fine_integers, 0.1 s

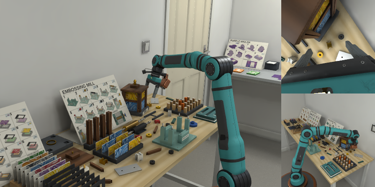R 703 -371 94, 19 24 -95, 79 -61 0, 110. Base. Camera -57 1508 756, 38 -87 -31, -91 -41 2
70320,-37088,9439,-26720,-13096,-4268,11000,0,0,0

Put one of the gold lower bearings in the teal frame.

70413,-37319,5871,-26844,-12863,-4279,7000,1,1,0
